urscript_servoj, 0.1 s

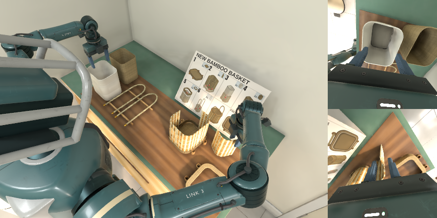R joints 98 32 -113 64 -76 76 59, 588 -257 149, 0 -1 -100, -51 -86 1, 31. L joints 121 76 -122 87 -82 89 -81, 432 498 222, -1 -1 -100, 100 0 -1, 78. Torso joints 420. Base. Camera 73 -358 901, 43 45 -78, 72 -70 0
servoj([1.7087, 0.5560, -1.9783, 1.1087, -1.3181, 1.3341, 1.0355]) # right
rq_move(183) # right
servoj([2.1161, 1.3221, -2.1300, 1.5113, -1.4314, 1.5601, -1.4160]) # left
rq_move(73) # left
set_torso([0.420])
set_base([0.000, 0.000, 0.0000])

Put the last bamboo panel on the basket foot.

servoj([1.6887, 0.5506, -1.9800, 1.0983, -1.3227, 1.3184, 1.0304]) # right
